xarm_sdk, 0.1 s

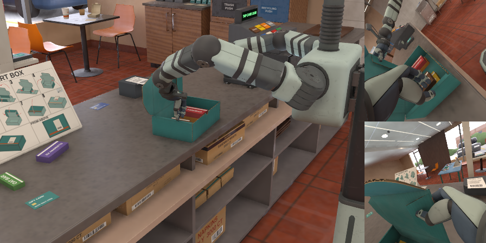R 671 -87 1139, -5 94 -34, 100 5 0, 2, tips 13 28 104, 17 42 105, 4 43 105, -10 44 102. L 540 125 1041, -1 -1 -100, -6 100 -1, 16, tips 12 -25 104, 18 -54 105, 3 -54 105, -11 -54 102. Base. Camera -223 1405 1654, 47 -79 -39, -87 -50 -2
right.set_servo_cartesian([671.2, -86.9, 1138.9, -179.4, -70.4, 92.2])
right.set_gripper_position(25)
right.move_thumb(12.9, 27.7, 103.6)
right.move_index(17.4, 42.4, 105.3)
right.move_middle(3.5, 42.8, 104.7)
right.move_ring(-10.4, 43.9, 101.5)
left.set_servo_cartesian([540.1, 124.8, 1040.9, -179.7, -0.5, -176.4])
left.set_gripper_position(173)
left.move_thumb(12.2, -25.0, 104.0)
left.move_index(17.9, -53.6, 105.3)
left.move_middle(3.3, -54.4, 105.1)
left.move_ring(-10.8, -54.1, 101.9)
base.move(0.0, 0.0, 0.0)

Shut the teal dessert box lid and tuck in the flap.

right.set_servo_cartesian([671.0, -87.1, 1129.7, -177.4, -69.8, 90.2])
right.set_gripper_position(0)
right.move_thumb(11.6, 62.7, 84.5)
right.move_index(15.6, 19.1, 91.2)
right.move_middle(4.5, 28.0, 95.6)
right.move_ring(-9.4, 41.0, 100.5)
left.set_servo_cartesian([546.6, 136.8, 1059.4, -174.5, -6.6, -168.6])
left.set_gripper_position(238)
left.move_thumb(12.2, -21.2, 104.0)
left.move_index(17.9, -57.7, 105.3)
left.move_middle(3.3, -59.1, 105.1)
left.move_ring(-10.4, -59.2, 101.9)
